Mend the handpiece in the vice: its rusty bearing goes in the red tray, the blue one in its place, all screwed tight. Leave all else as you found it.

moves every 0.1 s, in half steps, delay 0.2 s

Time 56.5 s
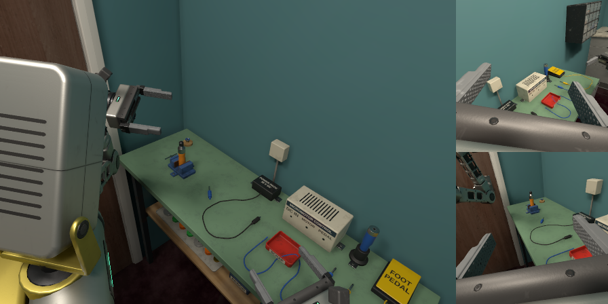C535 R535631340458507591590490542110e516672252 L467587413599507493491533406110e407651440

hold
R500494500 L500494500
R500480500e500482500 L500480500e500480500
R500464500e500464500 L500464500e502464499
R500454500e500456500 L500454500e498454501
R500452500e503456501 L500452500e494450502
R500454500e502456499 L500454500e496454501
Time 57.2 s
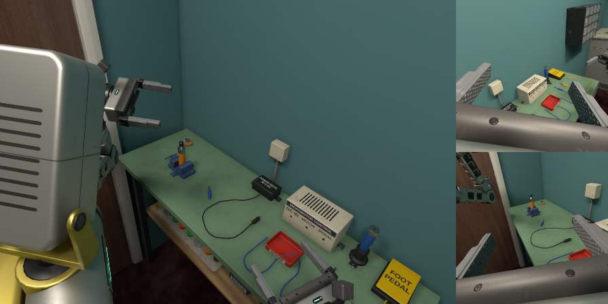C535 R535625340458507591590490542110e516668252 L467581413599507493491533406110e407646441

R500464500e497462499 L500464500e506466498
R500482500e493474498 L500482500e509484495
hold
hold
hold
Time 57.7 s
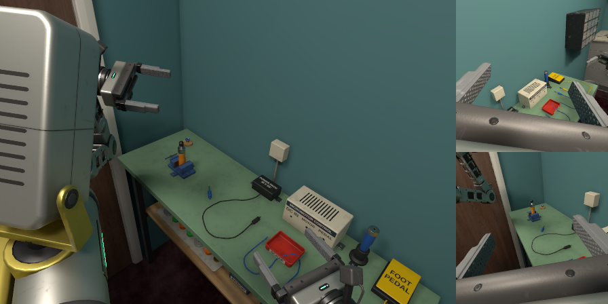C535 R535616340458507591590490542110e516657252 L467572413599507493491533406110e407636440

hold
hold
B500500504
B500500513
B500500526
B500500539
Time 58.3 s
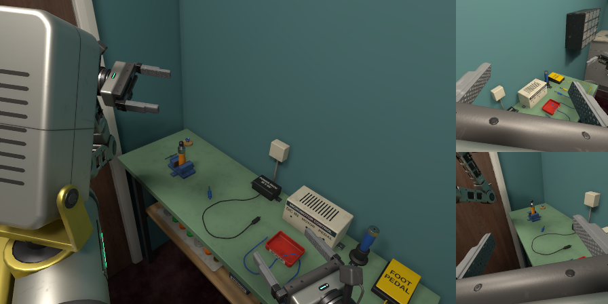C535 R535616341458507590590490543110e516657253 L467572413600507493491533406110e407636440

R499500503 L498500501 B500500550
B500500559
L498500501 B500500566
R498498501 B500500571
B500500574
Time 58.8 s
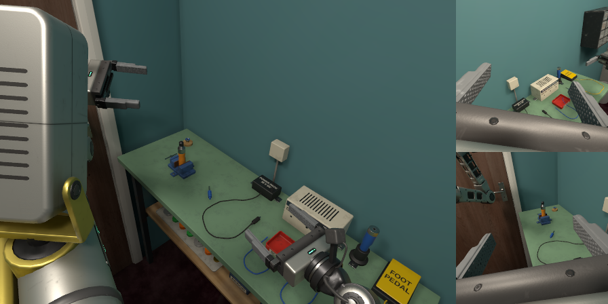C535 R529616358444507583582490556110e525657268 L451572418599507509506533406110e387636435

B500500574
B500500571
B500500566
B500500559
B500500550
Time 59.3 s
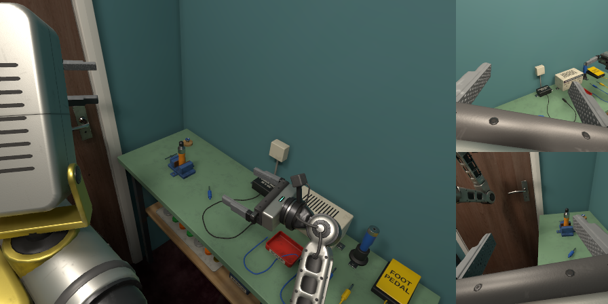C535 R513616384423507564563490577110e535657297 L421572421593507536532533411110e356636419

B500500540
R502500499 B500500528
B500500514
R504500499 L503500501 B503500500
B510500484
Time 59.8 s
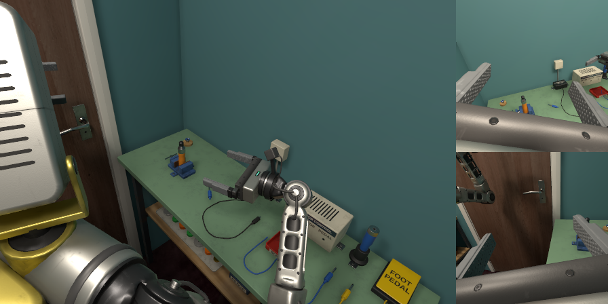C535 R501616398414507550549490587110e536657316 L404572418585507551547533418110e338636405

B520499468
R503502501 L505500503 B530499453
B538498442
R502502499 L503500503 B543498435
L503500501 B544497433
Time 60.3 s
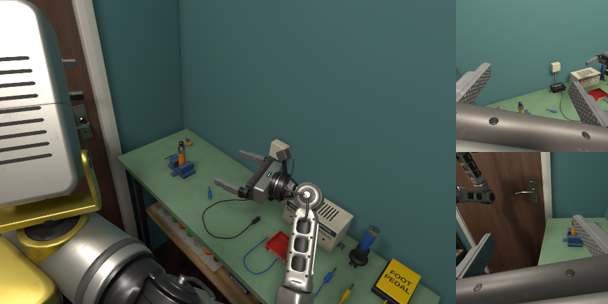C535 R511615398418507556556490583110e540657313 L416572426589507545540533415110e350636419

R502500499 B542497435
B538498442
B531499452
B522499466
B511499482
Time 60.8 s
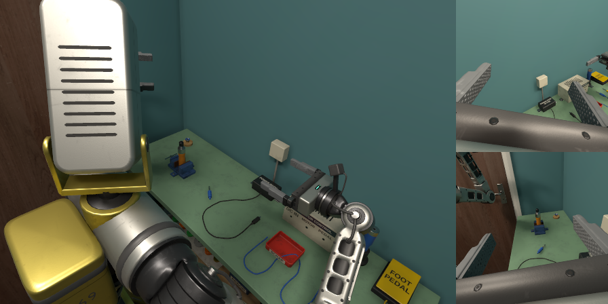C535 R543616394434507575574490567110e550657305 L458572445597507522518533407110e391636453

R496498501
L493500498
hold
hold
hold
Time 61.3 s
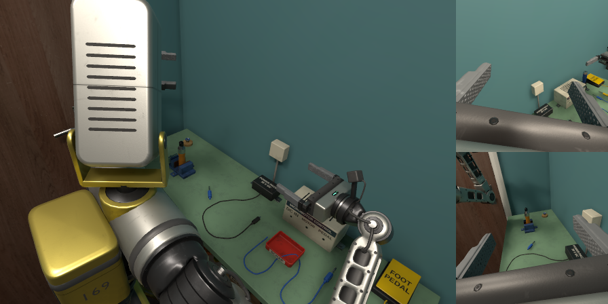C535 R550616392439507579578490562110e552657302 L469572447599507515512533407110e404636461

hold
hold
L502500499503500501500
L504502499505500503500
L508504499510502505500
L515506499516504510500e504490505
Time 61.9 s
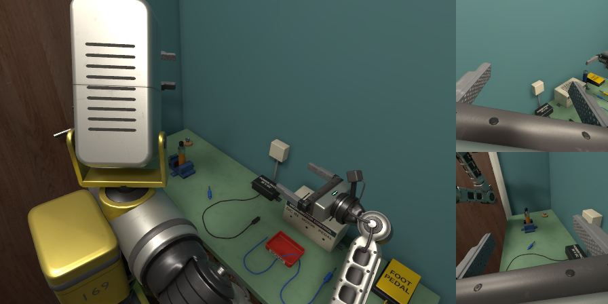C535 R551616392439507579578490562110e552657302 L469572447599508515512535407110e404636461

L519510500521504514500e504486507
L521514499527504516500e503484508
L525516500530506520500e501482508
L528518501535508522500e501478508
L530522501540510525500e501476508
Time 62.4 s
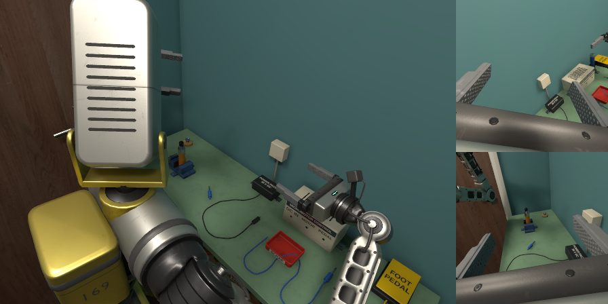C535 R551616392439507579578490561110e552657302 L474575447598516514504553415110e404633462

L530528503543512528500e496476508
L529532505545514529500e497472505
L528536508549516532500e496472506
L527540510551518534500e497472505
L523544513552520535500e495472504
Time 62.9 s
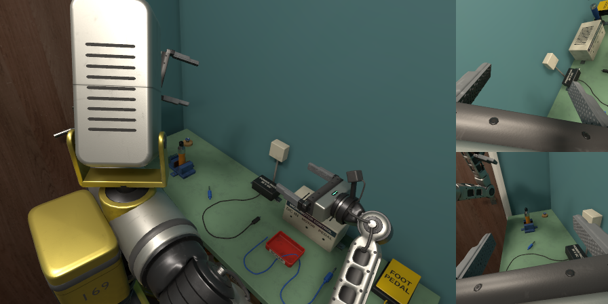C535 R551616392439507579578490561110e552657302 L482582448593535514478580445110e404626464

L520548516553522539500e491468503
L515550520554522541500e491468503
L508554525552524542500e487472500
L503556528548528543500e487474498
L496558533544530544500e482474496
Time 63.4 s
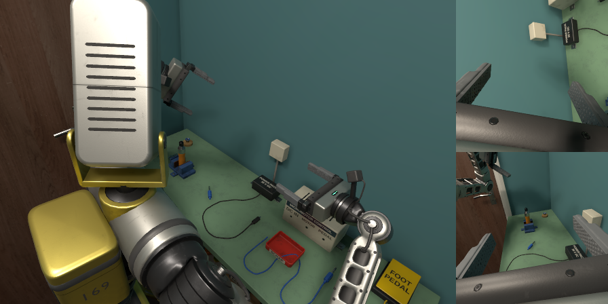C535 R551616392439507579578490561110e552657302 L488595452579558520442581496110e402618465

L490560533542530545500e479474494
L484560535538530544500e485478494
L478558535533532544500e485484494
L471558535529532543500e480486492
Re501498497 L467556534525532542500e480486490
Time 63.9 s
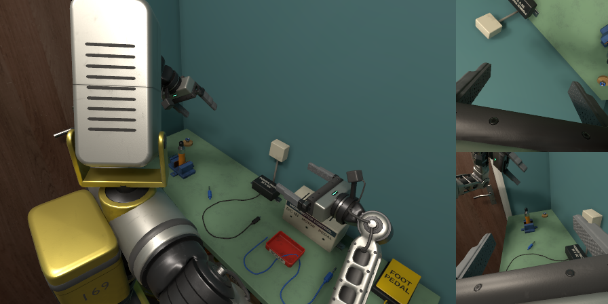C535 R551616392439507579578490561110e552657302 L485611462558577528421543543110e397611464

L465554533520532542500e483488493
Re501498497 L463550529517530539500e484490490
L462548525514528535500e484494489
L461544523511526532500e486498490
L463542521506524530500e489498491
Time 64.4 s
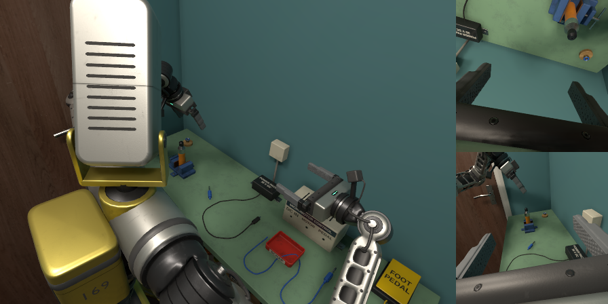C535 R551616392439507579578490562110e552656301 L476627471535588532430502572110e392607461

L465538516502522527500e487498492
L468532513503520522500e489498491
L473526509502518518500e489500493
L479522507501514516500e492500496
L483518506500510513500
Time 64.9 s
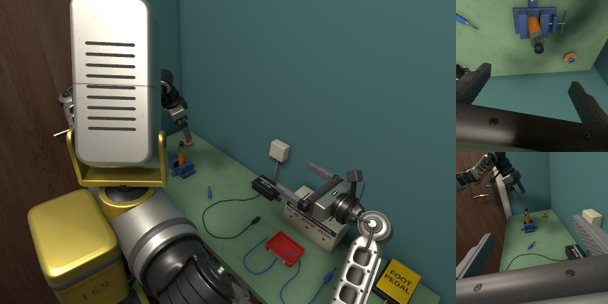C535 R551616392439507579578490562110e552656301 L467637476519593531450482585110e388607459

L489512504498508507500
L494506502499504504500
hold
hold
L500502500498500501469
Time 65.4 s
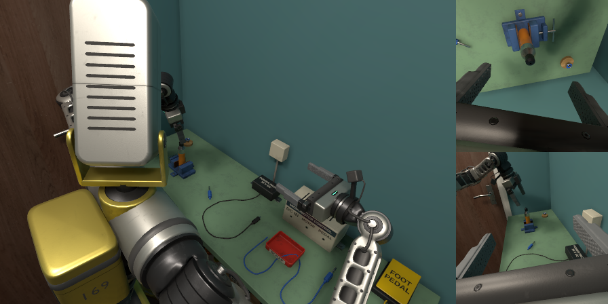C535 R551616392439507579578490562110e552656301 L463640477513595530458478588110e386606458

L504518507487498504500
L509536514475494508460
L510546518470494510469
L509548514470494510470
L506548511476496510500
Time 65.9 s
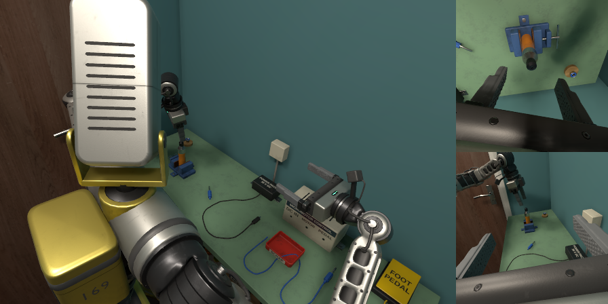C535 R551616392439507579578490561110e552656301 L465646479508598518457487589054e390608460

L504546507484498508500
L501536504491498503500
L501526502496498501500
L500514500
hold
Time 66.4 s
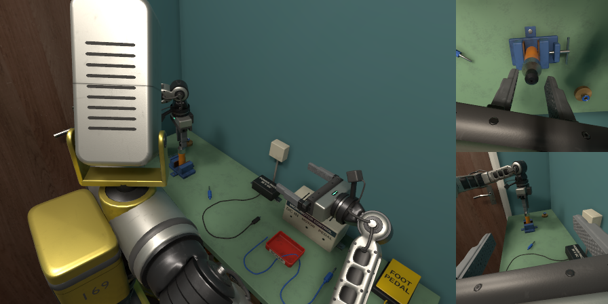C535 R551616392439507579578490562110e552656301 L466657481500600500454500589038e396612463

hold
L499498498
L497496497500500500462
hold
hold
L500498500
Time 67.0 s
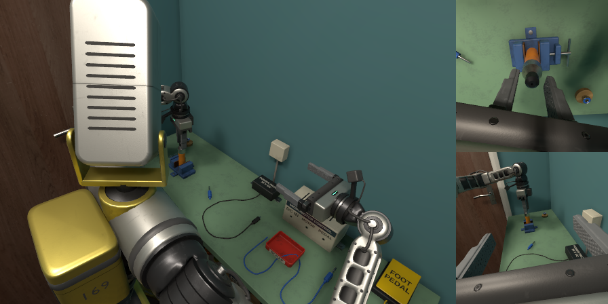C535 R551616392439507579578490562110e552656301 L466658481500600500454500589021e396612463

L500498500500492500500
L500498500500452500500
L500498500500408500500
L500498500500388500500
L500498500500386500500
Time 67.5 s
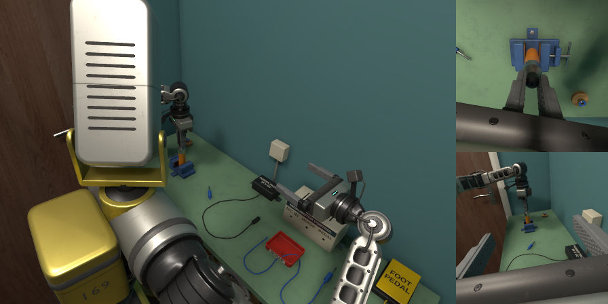C535 R551616392439507579578490562110e552656301 L466658481500600500441500581017e396612463

L502498499500386500500
L502498499500384500500
L502498499500384500500
L502498499499386498500
L502498499499386498500
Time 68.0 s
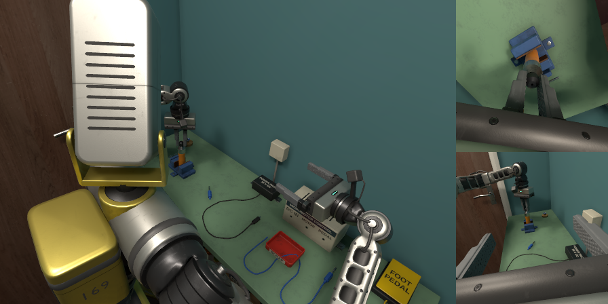C535 R550616392439507579578490562110e552656301 L465658481500600500400500497017e396613463

L504498501500384500500
L504498501500384500500e503492503
L504498501499386498500
L504498501501386497500
L504498501502384499500
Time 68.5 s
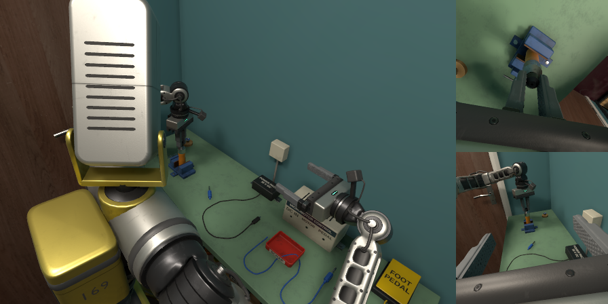C535 R550615392439507579578490562110e552656301 L465658481499600500467500405017e396612463

L505498503500384500500
L505498503501384497500
L505498503502386499500
L503498503502386499500
L503498503502384499500
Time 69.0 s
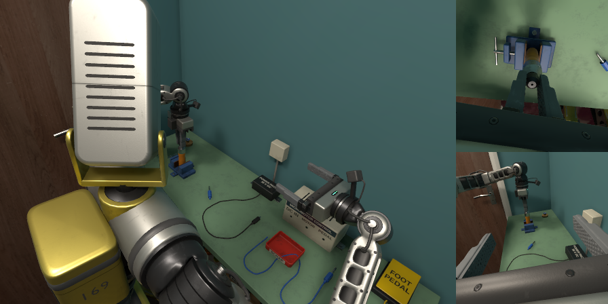C535 R550616392439507579578490562110e552656301 L465658481499600500569500428017e396612463

L503498503502384499500
L503498503502384499500
L503498503502384499500
L501498504502386499500
L501498504500386500500
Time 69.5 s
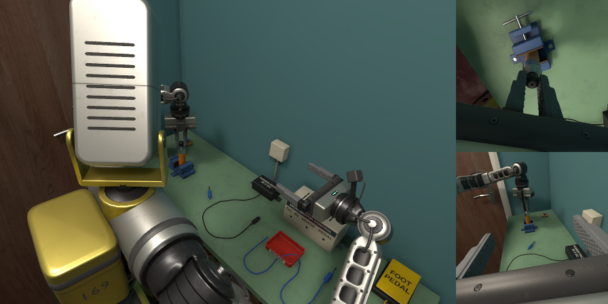C535 R550616392439507579578490562110e552656301 L465658480500600499596500528017e396613463

L501498504500384500500
L501498504503392501500
L501498502501434502500
L501498502500476500500
hold
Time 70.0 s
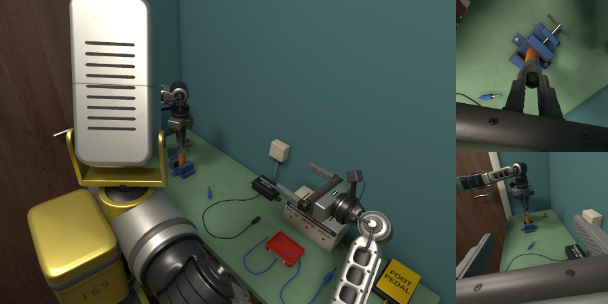C535 R551616392439507579578490562110e552656301 L466658481500600500530500595017e396613463

hold
L501498502500500500510
hold
hold
L500500500500502500500
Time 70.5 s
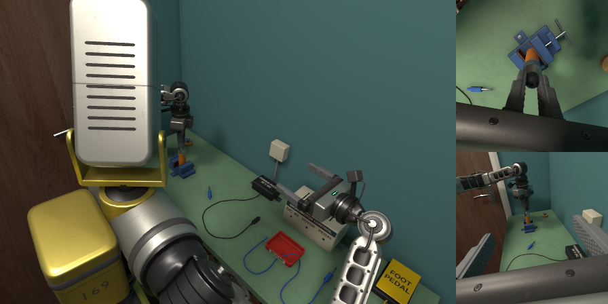C535 R551616392439507579578490562110e552656301 L466658481500600500510500599017e397613463

L500500500500510500500
L500500500500550500500
L500500500500594500500
L500500500500612500500e498492501
L500500500500616500500
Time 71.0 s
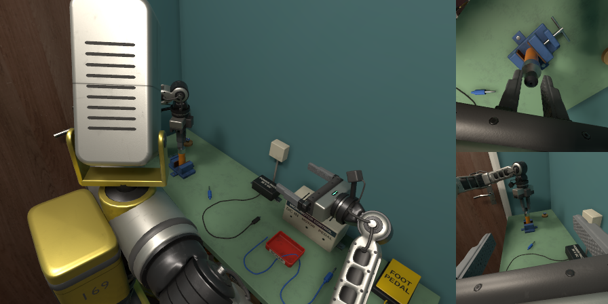C535 R551616392439507579578490562110e552656301 L466658481500600500527500596027e397613463

L500500500500618500500
L499502498500618500500
L500500500500616500500
L500500500500616500500
L500500500500618500500
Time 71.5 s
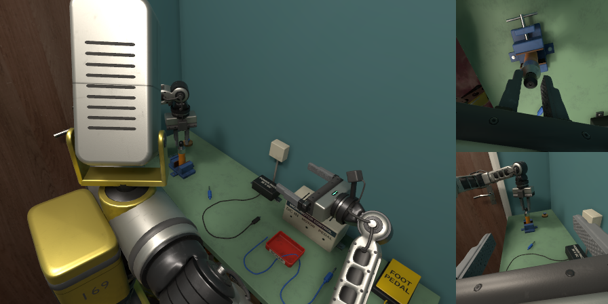C535 R551616392439507579578490562110e552656301 L466658481500600500598500520027e397613463

L500500500500618500500
L500500500499618498500
L500500500499616498500
L500500500500616500500
L500500500502618499500
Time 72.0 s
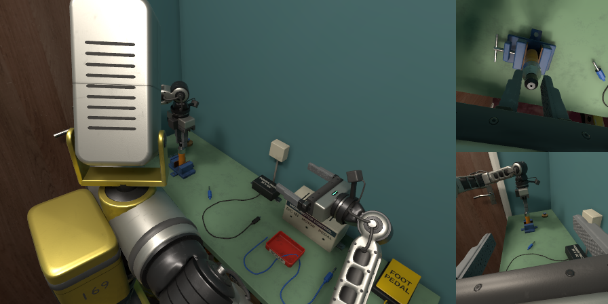C535 R551616392439507579578490562110e552656301 L466658481500600500561500421027e397613463

L500500500500618500500
L500500500500616500500
L500500500500616500500
L500500500500618500500
L500500500500618500500e498494501
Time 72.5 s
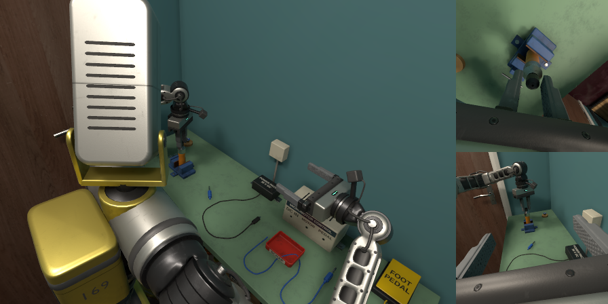C535 R551616392439507579578490562110e552656301 L466658481500600500456500410027e397613463

L500500500500616500500
L500498500500616500500
L500500500500610500473
L500500500500568500500
hold
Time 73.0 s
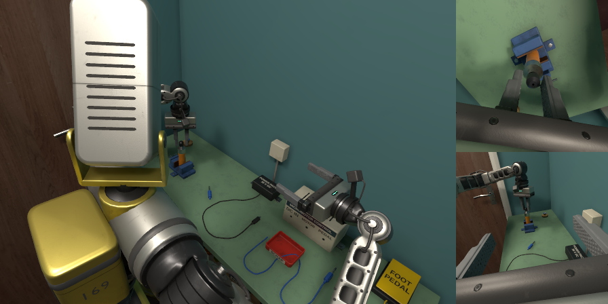C535 R551616392439507579578490562110e552656301 L466658481500600500400500500027e396612463

L500500500500504500500
hold
hold
L502500499500490500500
L502500499500450500500
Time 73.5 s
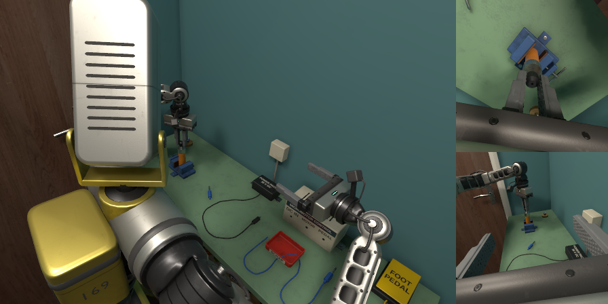C535 R550616392439507579578490562110e552656301 L465658481500600500405500530017e396613463

L502500499500406500500
L502500499500386500500
L502500499500382500500
L502500499500382500500
L504500499500382500500
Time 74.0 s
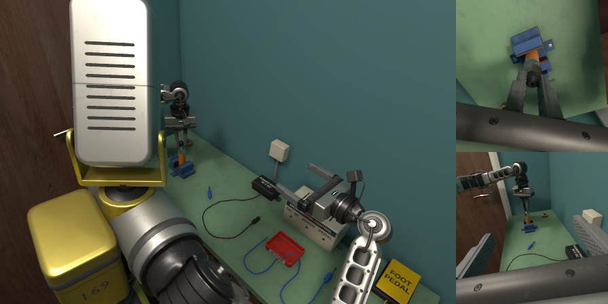C535 R550616392439507579578490562110e552656301 L465657481500600500404500472017e396613463

L504500501500382500500
L504500501500380500500
L504500501502380499500e501492502
L504500501502382499500
L505500503501382497500
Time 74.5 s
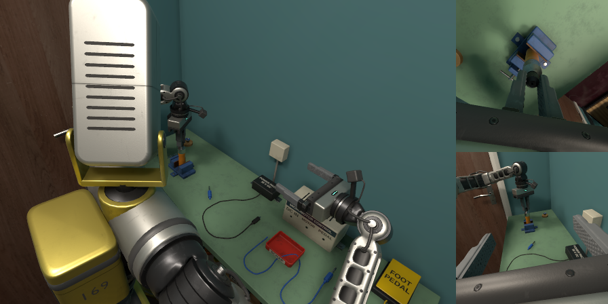C535 R550616392439507579578490562110e552656301 L465657481499600500471500404017e397613463

L505500503501380497500
L505500503501380497500
L503500503502382499500
L503500503502382499500
L503500503502380499500
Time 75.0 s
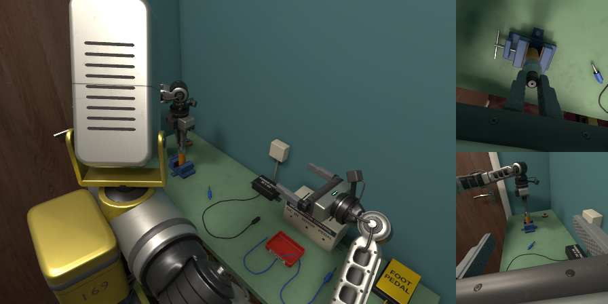C535 R550616392439507579578490562110e552656301 L465657480499600500574500432017e396612463

L503500503502380499500
L503500503502382499500
L501500504500382500500
L501500504500380500500
L501500504502380499500
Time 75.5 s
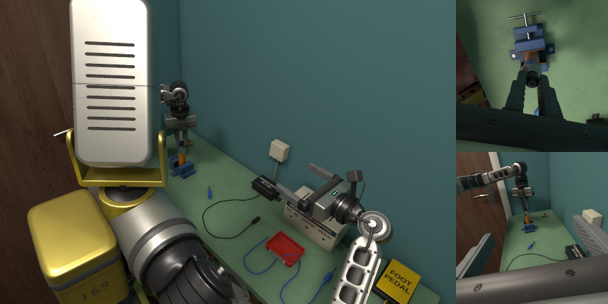C535 R550616392439507579578490562110e552656301 L465657480500600500589500546017e396613463

L501500504500390500500
L501500502500430500500
hold
L501500502500494500500
hold
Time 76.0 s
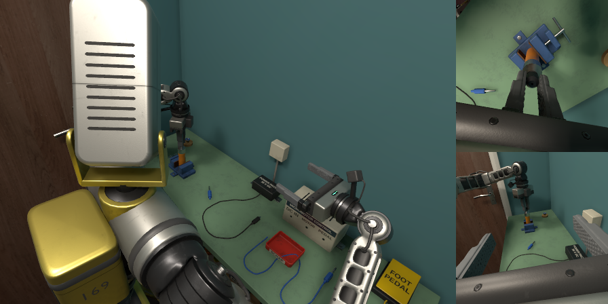C535 R551616392439507579578490562110e552656301 L466657481500600500513500599017e396613463

hold
L501500502500500500510
hold
hold
hold
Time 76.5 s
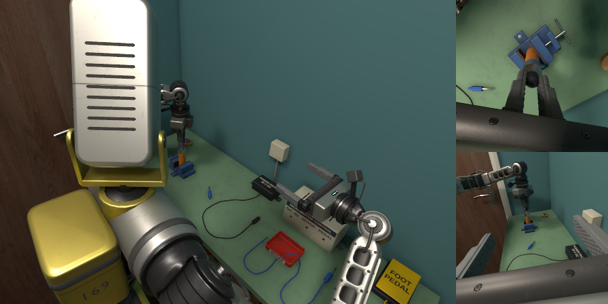C535 R551616392439507579578490562110e552656301 L466657481500600500511500599022e396613463

L500500500500508500500
L500500500500550500500
L500500500500594500500
L500500500502612499500e498492501
L500500500502616499500
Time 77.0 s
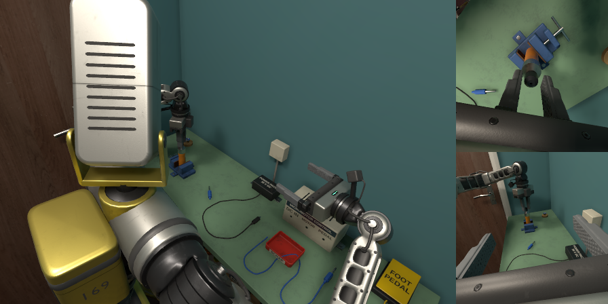C535 R551616392439507579578490562110e552656301 L466657481500600500527500596027e397613463

L500500500500618500500
L500502500500618500500
L500500500500616500500
L500500500500616500500
L500500500500618500500
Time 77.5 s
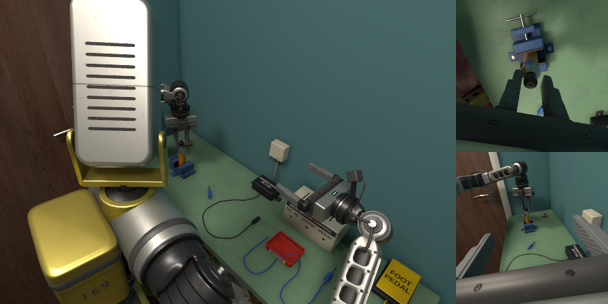C535 R551616392439507579578490562110e552656301 L466657481500600500598500520027e397613463

L500500500502618499500
L500500500502616499500
L500500500500616500500
L500500500500616500500
L500500500500618500500
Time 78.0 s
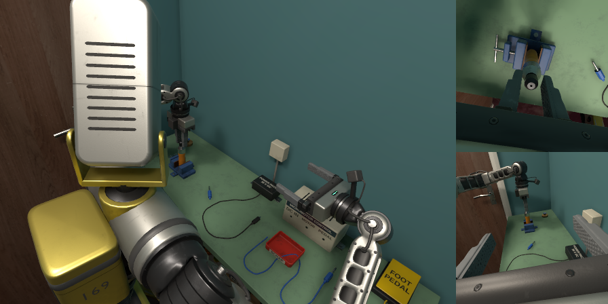C535 R551616392439507579578490562110e552656301 L466657481500600500561500421027e397613463

L500500500500618500500
L500500500500616500500
L500500500500616500500e498492501
L500500500500618500500
L500500500500618500500
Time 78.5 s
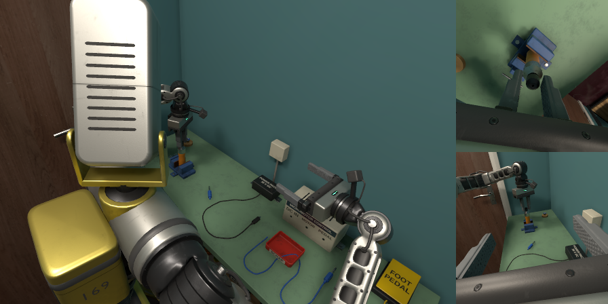C535 R551616392439507579578490562110e552656301 L466657481500600500456500410027e397613463

L500500500500608500473
L500500500500568500500
hold
hold
L503500501500492500500
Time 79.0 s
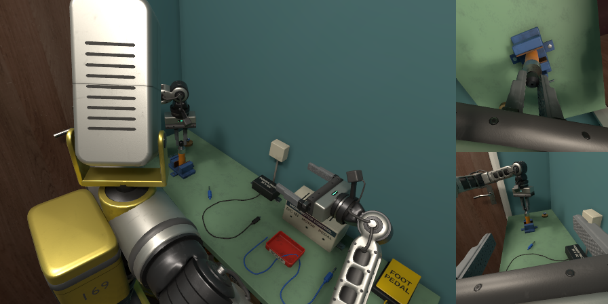C535 R550616392439507579578490562110e552656301 L465657481500600500401500484017e396612463

L503500501500450500500
L503500501502406499500
L503500501502386499500
L503500501500380500500
L503500501499380498500
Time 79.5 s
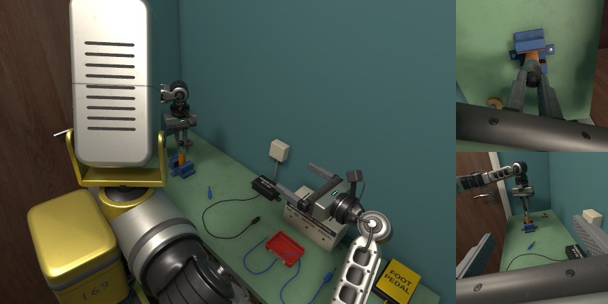C535 R550616392439507579578490562110e552656301 L465657481499600500412500452017e396612463

L503500501502380499500
L503500501500380500500
L504500501502380499500
L503500501502380499500
L503500503499380498500
